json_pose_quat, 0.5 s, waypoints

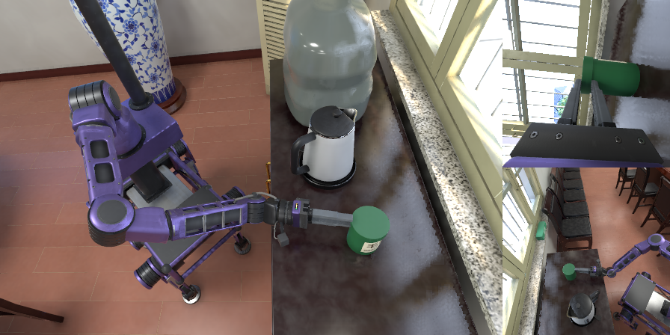R 681 275 106, 82 57 0, 1 -1 -100, 19. Camera 828 -73 835, -50 33 -80, 68 72 -13
{"arm": {"position": [0.681, 0.275, 0.106], "rotation": [0.625, -0.628, 0.322, -0.333], "gripper": 0.019}}

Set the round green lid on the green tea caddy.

{"arm": {"position": [0.681, 0.275, 0.107], "rotation": [0.628, -0.629, 0.318, -0.330], "gripper": 0.034}}
